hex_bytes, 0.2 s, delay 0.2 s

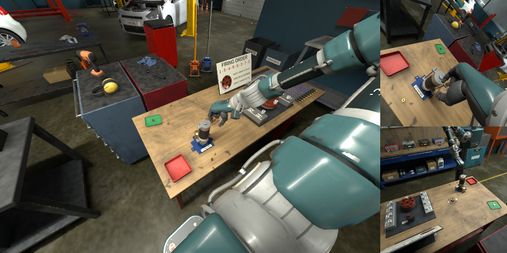R 122 450 402, 0 100 0, -81 0 58, 15, tips 15 26 124, 15 68 126, 6 44 74, -10 40 66, -21 39 59. Base. Head -38 50. Camera 1551, 0 77 64, 100 0 0

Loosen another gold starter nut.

7A18B5807811801C3DD8B800800800800800800800800800800800800800800800800800800800800
